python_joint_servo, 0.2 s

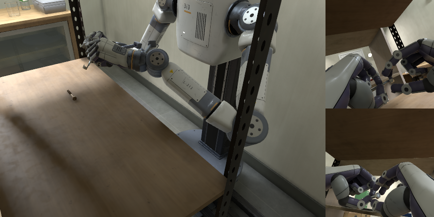R joints 9 29 -25 126 -57 -4 109, 512 -55 964, 66 74 -14, 31 -10 94, 15, tips 15 31 124, 24 61 125, 6 61 126, -10 40 66, -21 39 60. L joints 39 32 -49 124 2 -33 59, 540 -35 956, 55 -67 -51, -50 22 -84, 0, tips 18 -39 106, 19 -52 108, 6 -45 63, -10 -42 56, -22 -42 51. Torso joints 551. Camera 787 706 1279, -48 -67 -56, -81 58 1
right.servo_j([0.158, 0.510, -0.443, 2.201, -0.993, -0.077, 1.897])
right.gripper.move(0.015)
right.move_thumb(0.015, 0.031, 0.124)
right.move_index(0.024, 0.061, 0.125)
right.move_middle(0.006, 0.061, 0.126)
right.move_ring(-0.010, 0.040, 0.066)
right.move_little(-0.021, 0.039, 0.060)
left.servo_j([0.683, 0.557, -0.861, 2.163, 0.034, -0.573, 1.037])
left.gripper.move(0.000)
left.move_thumb(0.018, -0.039, 0.106)
left.move_index(0.019, -0.052, 0.108)
left.move_middle(0.006, -0.045, 0.063)
left.move_ring(-0.010, -0.042, 0.056)
left.move_little(-0.022, -0.042, 0.051)
torso.move(0.551)

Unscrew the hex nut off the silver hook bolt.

right.servo_j([0.152, 0.499, -0.430, 2.197, -1.006, -0.055, 1.890])
right.gripper.move(0.008)
right.move_thumb(0.015, 0.034, 0.124)
right.move_index(0.024, 0.056, 0.125)
right.move_middle(0.006, 0.056, 0.126)
left.servo_j([0.692, 0.559, -0.866, 2.165, 0.045, -0.583, 1.036])
left.move_thumb(0.020, -0.051, 0.101)
left.move_index(0.024, -0.034, 0.091)
left.move_ring(-0.011, -0.042, 0.057)
left.move_little(-0.021, -0.041, 0.052)
